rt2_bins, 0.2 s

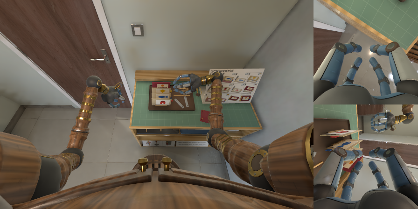R 672 -163 201, 4 94 -35, 72 22 66, 34, tips 0 -27 179, 26 0 179, 0 27 179, -26 0 179. L 612 281 107, 14 -25 -96, -29 -94 20, 40, tips 0 30 179, 30 0 179, 0 -29 179, -30 0 179. Base. Camera 103 -2 929, 50 -1 -87, -3 -100 0

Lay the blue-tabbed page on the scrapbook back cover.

0 128 128 113 128 128 128 211 128 128 128 128 128 128 128 128 128 128 128 128 128 128 113 128 128 128 202 128 128 128 128 128 128 128 128 128 128 128 128 128 128 128
